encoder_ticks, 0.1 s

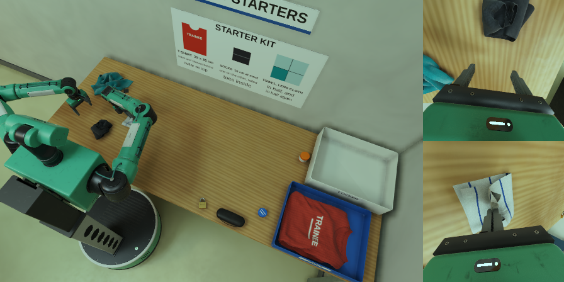R joints 84 -11 -110 64 86 -101 75, 569 73 864, 0 -52 -86, 1 -86 52, 3. L joints 75 68 -83 123 82 -87 -48, 463 325 942, 0 -1 -100, -97 23 0, 84. Torso joints 651. Base. Camera -120 -740 2303, 45 17 -88, 40 -92 3
3007,1921,798,2771,3022,901,2903,3,2903,2827,1108,3452,2982,1053,1498,84,651,0,0,2048

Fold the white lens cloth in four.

2982,1876,781,2702,3012,891,2886,3,2903,2827,1108,3452,2982,1053,1498,84,651,0,0,2048
